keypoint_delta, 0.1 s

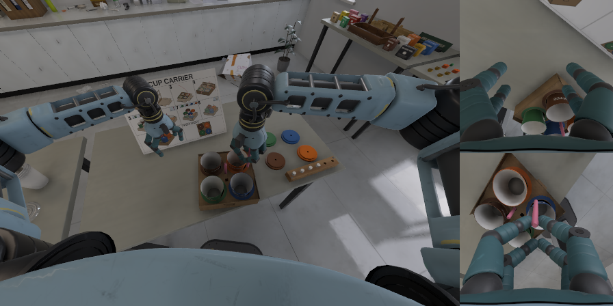R 52 401 262, 1 100 0, 77 -1 -63, 4, tips 19 -12 130, 19 9 130, -19 8 129, -19 -4 128. L -236 480 364, 0 100 0, 63 0 77, 79, tips 19 48 131, 19 -47 131, -19 -48 131, -19 48 131. Base. Head 6 56. Camera 631, 0 83 55, 100 0 0

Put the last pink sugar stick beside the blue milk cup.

R439504486501501498494501503t500506498i500490495m500493497r500507497 L500500500497500496503500503t500500500i500499500m500499500r500500500
